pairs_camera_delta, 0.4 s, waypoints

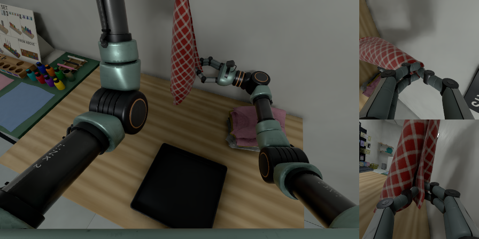R 71 -206 675, -94 -31 16, 34 -91 23, 4, tips 0 -10 143, 12 10 145, -12 12 145. L -6 -349 437, 49 -19 85, 36 -85 -39, 0, tips 0 4 142, 12 -6 144, -12 -5 144. Base. Head 0 54. Camera 1457, 0 -58 -81

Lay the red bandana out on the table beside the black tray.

R: position x=+0 y=+0 z=+0 grip=+5 thumb thumb_x=+0 thumb_y=-4 thumb_z=+2 index index_x=+0 index_y=+2 index_z=+2 middle middle_x=+0 middle_y=+0 middle_z=+2 | L: position x=+0 y=+0 z=+0 rotation rx=+0.0 ry=+0.0 rz=-0.1 thumb thumb_x=+0 thumb_y=-19 thumb_z=-12 index index_x=+0 index_y=+15 index_z=-8 middle middle_x=+0 middle_y=+15 middle_z=-8 | base forward=+0 left=+0 turn_left=+0.0 | head pan=+0.0 tilt=-0.1
